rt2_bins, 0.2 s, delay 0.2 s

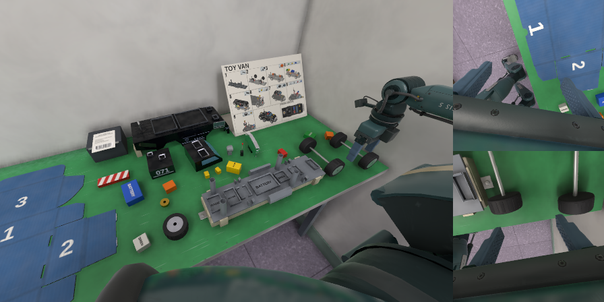R 310 -608 115, 0 -1 -100, 4 -100 1, 83. L 299 377 197, -1 1 -100, 87 -49 -1, 110. Base. Head -25 43. Camera 105 -35 517, 67 -31 -68, -42 -91 0

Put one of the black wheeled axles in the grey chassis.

0 128 106 127 128 128 127 63 128 128 128 128 128 128 0 128 128 128 128 128
